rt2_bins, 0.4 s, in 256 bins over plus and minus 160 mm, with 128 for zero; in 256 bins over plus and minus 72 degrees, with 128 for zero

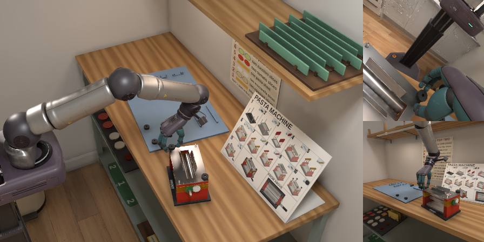R 557 -30 134, 0 0 -100, -100 9 0, 34, tips 15 23 124, 23 72 126, 6 72 126, -10 40 66, -22 39 59. Base. Camera 64 -1123 1290, 33 68 -65, 89 -45 -1

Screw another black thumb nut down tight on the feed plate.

0 128 128 128 128 128 123 203 128 132 127 128 123 127 128 124 128 128 128 128 128 128 128 128 128 128
